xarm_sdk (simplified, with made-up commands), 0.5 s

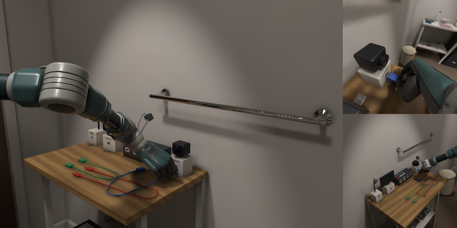R 580 -516 21, 47 -6 -88, -13 -99 0, 0, tips 18 37 106, 19 54 107, 7 43 68, -10 40 61, -21 40 55. Base. Camera -181 -1005 441, 83 52 -22, 53 -85 1
arm.set_servo_cartesian([580.3, -516.1, 20.5, 179.9, -28.4, -7.6])
arm.set_gripper_position(0)
arm.move_thumb(17.7, 36.8, 105.7)
arm.move_index(18.9, 53.8, 107.3)
arm.move_middle(6.5, 43.4, 67.9)
arm.move_ring(-9.6, 40.5, 60.7)
arm.move_little(-21.0, 39.5, 54.9)
base.move(0.0, 0.0, 0.0)

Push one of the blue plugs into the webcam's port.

arm.set_servo_cartesian([598.0, -512.8, 25.5, 179.5, -28.3, -11.1])
arm.move_thumb(17.8, 38.2, 104.7)
arm.move_index(18.8, 51.4, 106.3)
arm.move_middle(6.5, 43.4, 68.2)
arm.move_ring(-9.8, 40.4, 60.5)
arm.move_little(-21.0, 40.2, 55.3)
base.move(-0.5, 0.0, -0.2)
